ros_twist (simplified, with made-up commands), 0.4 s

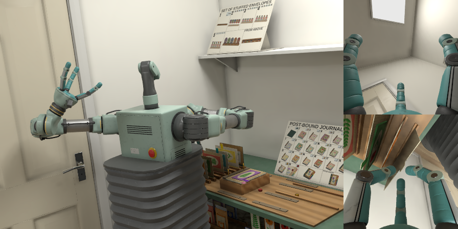R 376 89 167, 7 16 -99, -97 25 -3, 22, tips 0 -19 147, 16 9 146, -16 10 147. L -262 81 680, 53 -39 75, 43 -64 -64, 142, tips 0 82 147, 71 -41 147, -71 -41 147. Base. Camera -1237 -1199 756, 74 64 -17, 64 -76 -11

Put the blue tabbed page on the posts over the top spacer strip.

right_twist: {linear: {x: 0.001, y: 0.006, z: -0.034}, angular: {x: 0.00, y: 0.00, z: 0.00}}
right_gripper: {position: 0.013}
right_thumb: {thumb_x: 0.000, thumb_y: 0.012, thumb_z: 0.000}
right_index: {index_x: -0.008, index_y: -0.006, index_z: 0.000}
right_middle: {middle_x: 0.013, middle_y: -0.008, middle_z: 0.000}
left_twist: {linear: {x: 0.000, y: 0.000, z: 0.000}, angular: {x: 0.00, y: 0.00, z: 0.00}}
left_gripper: {position: 0.142}
left_thumb: {thumb_x: 0.000, thumb_y: 0.000, thumb_z: 0.000}
left_index: {index_x: 0.000, index_y: 0.000, index_z: 0.000}
left_middle: {middle_x: 0.000, middle_y: 0.000, middle_z: 0.000}
cmd_vel: {linear: {x: 0.000, y: 0.000}, angular: {z: 0.000}}
